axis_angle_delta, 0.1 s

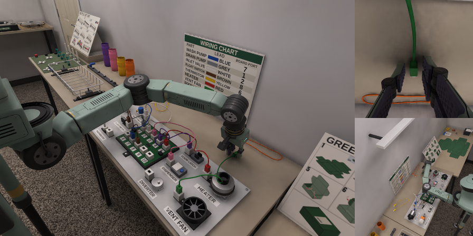R 791 -314 890, 33 1 -94, -2 100 0, 27. Base. Camera 218 -589 1450, 56 60 -57, 74 -67 3

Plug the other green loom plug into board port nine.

gripper: 0.0
